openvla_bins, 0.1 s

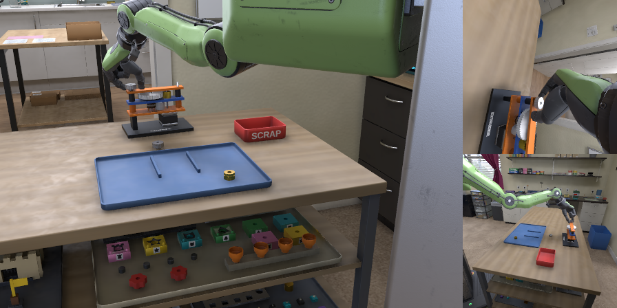R -248 -171 1186, 26 56 78, -95 1 31, 19, tips 15 23 124, 15 71 125, 7 43 73, -10 40 66. Base. Camera 1245, -1 -93 -36

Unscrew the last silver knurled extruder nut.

128 128 129 107 154 150 51 128 128 128 128 128 128 128 128 128 128 128 128 128 128 128
